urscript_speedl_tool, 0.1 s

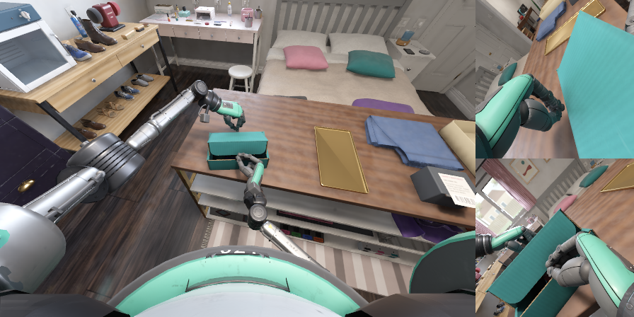R 8 470 341, -64 15 76, 76 -1 64, 0, tips 16 43 124, 24 51 125, 5 48 124, -10 42 60, -21 41 54. L -4 474 502, 15 98 11, -98 16 -10, 0, tips 13 -40 123, 24 -47 125, 6 -51 125, -10 -41 60, -21 -41 54. Base. Head 0 52. Camera 1373, 0 81 58, 100 0 0

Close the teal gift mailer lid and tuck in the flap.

speedl(in_tool([0.000, 0.000, 0.000, 0.00, 0.00, 0.00]), a=5) # right
rq_move(255) # right
set_thumb([0.000, 0.000, 0.000]) # right
set_index([0.000, 0.000, 0.000]) # right
set_middle([0.000, 0.000, 0.000]) # right
set_ring([0.000, 0.000, 0.000]) # right
set_little([0.000, 0.000, 0.000]) # right
speedl(in_tool([0.107, -0.005, -0.157, -0.01, 0.31, -0.35]), a=5) # left
rq_move(255) # left
set_thumb([0.000, 0.000, 0.000]) # left
set_index([0.000, 0.000, 0.000]) # left
set_middle([0.000, 0.000, 0.000]) # left
set_ring([0.000, 0.000, 0.000]) # left
set_little([0.000, 0.000, 0.000]) # left
set_base([0.000, 0.000, 0.00])
set_head([0.00, 0.00])
